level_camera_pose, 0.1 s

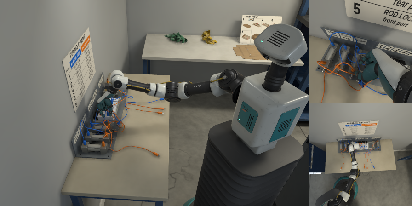R -255 880 1016, 19 88 -44, -94 30 17, 15, tips 15 27 124, 14 71 126, 6 43 74, -10 40 66, -22 39 60. Base. Camera 1864, 1 61 79, 100 -2 0
R436720504519588456406530517015t500500500i500500500m500500500r500500500l500500500 B500500500

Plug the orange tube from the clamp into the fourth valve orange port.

R443714501516595474401517499014i501497499l500500501
